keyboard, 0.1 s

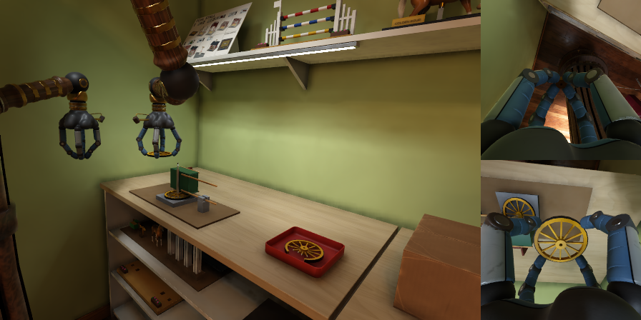R -352 203 1136, 0 100 1, -13 -1 99, 104, tips 0 -61 178, 61 0 178, 0 62 178, -62 0 178. L -635 211 1027, 0 100 0, 90 0 44, 16, tips 0 19 178, 18 1 177, 1 -17 177, -18 1 177. Base. Camera 1185, 1 19 98, 100 -5 0

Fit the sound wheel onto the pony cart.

R> d17 r2 s16 q1 x15 L> x15
